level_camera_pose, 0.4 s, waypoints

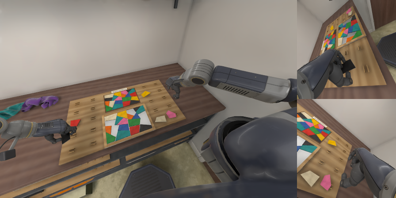R 130 407 393, 0 100 0, -33 0 94, 32, tips 15 14 109, 16 79 109, 6 44 74, -10 40 66, -22 39 60. L -411 509 181, -2 100 -3, -79 -3 -61, 19, tips 16 -22 107, 17 -69 107, 6 -43 72, -10 -40 64, -21 -39 58. Base. Camera 1420, 0 76 65, 100 0 0
R533602348500600500467500594032t500500500i500500500m500500500r500500500l500500500 L397627295498600497421497439019t500500500i500500500m500500500r500500500l500500500 B500500500

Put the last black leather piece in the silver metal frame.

L401627290495600496400495499018i500500501m500500501
